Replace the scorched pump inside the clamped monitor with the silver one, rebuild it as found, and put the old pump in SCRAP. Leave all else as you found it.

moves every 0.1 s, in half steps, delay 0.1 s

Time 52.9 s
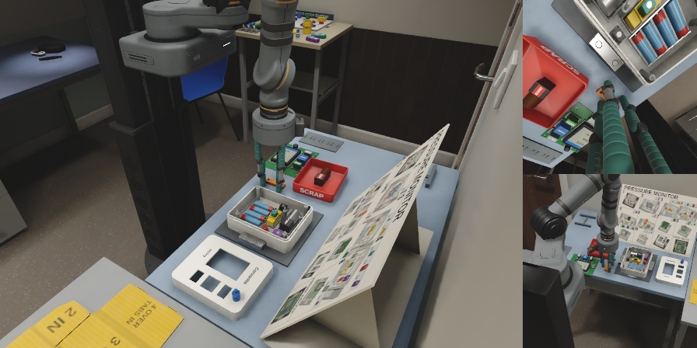C536 R507638436500600500445500416039e507506435

R500502500500500500490
R500502500500500500490
R502502501500500500473
hold
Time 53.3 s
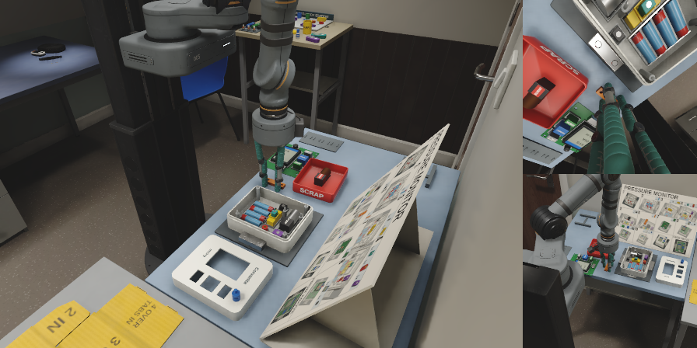C536 R507638436500600500445500416028e507506435

hold
hold
hold
hold
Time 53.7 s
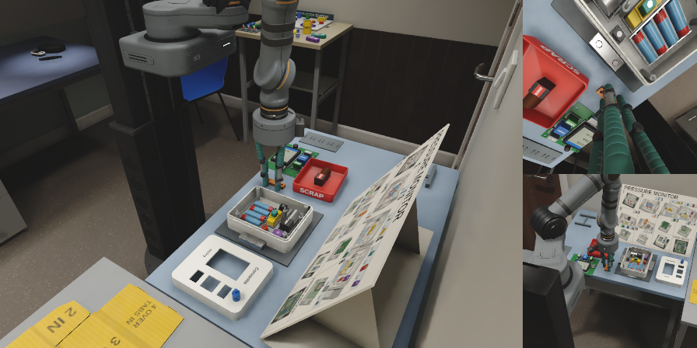C536 R507638436500600500445500416025e507506435

hold
hold
hold
R500486500
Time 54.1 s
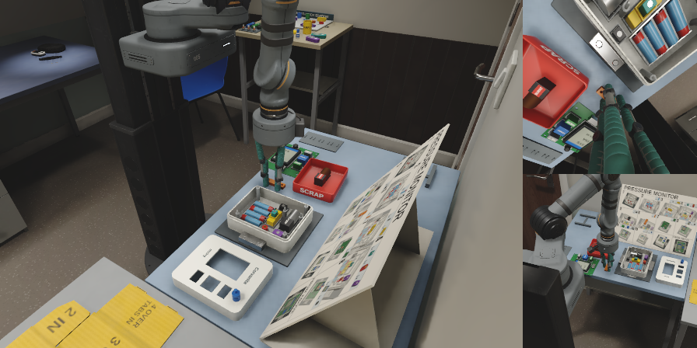C536 R507638436500600500445500416024e507506435

R500472500
R500464500
R500458500
R499452497
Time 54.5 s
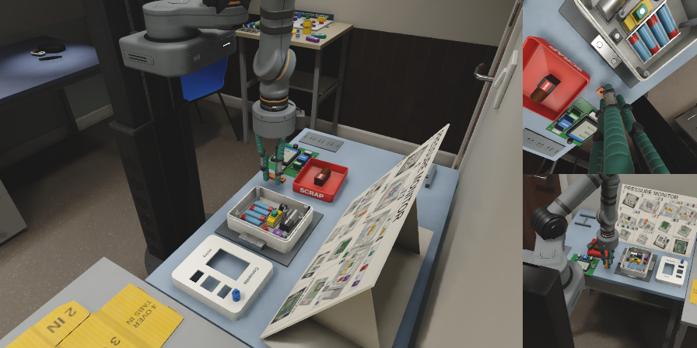C536 R507632436500600500445500416024e506501438

R501450489
R507458465
R514468438
R522484414
